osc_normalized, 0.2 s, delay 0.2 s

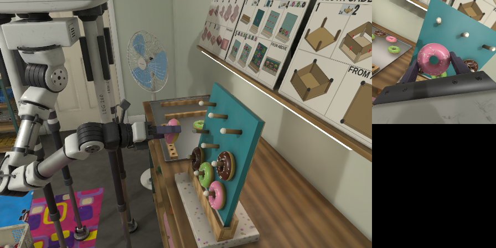R 531 393 1057, -24 96 -16, 77 28 58, 74. Base. Camera 1241 321 1430, -89 15 -44, 17 98 -2

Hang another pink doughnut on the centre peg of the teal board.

[0.078, 0.156, -0.067, 0.070, -0.009, 0.008, -0.32, 0.000, 0.000, 0.000]
